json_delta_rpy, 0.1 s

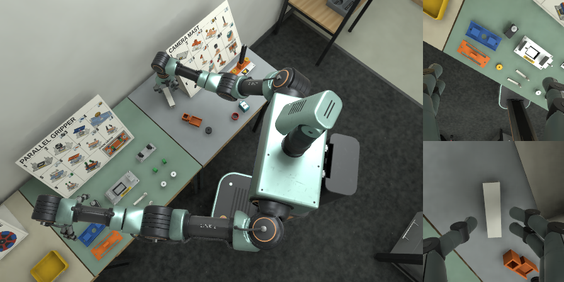R 590 -369 85, 0 0 -100, -81 -59 0, 41, tips 0 -30 145, 12 28 146, -12 29 147. L 695 318 306, 0 0 -100, 0 -100 0, 126, tips 0 75 145, 12 -74 147, -12 -74 147. Base. Camera 241 320 1434, 5 -33 -94, -97 -23 3

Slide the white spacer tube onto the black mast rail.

{"right": {"position": {"x": 0.0, "y": 0.0, "z": -3.8}}}
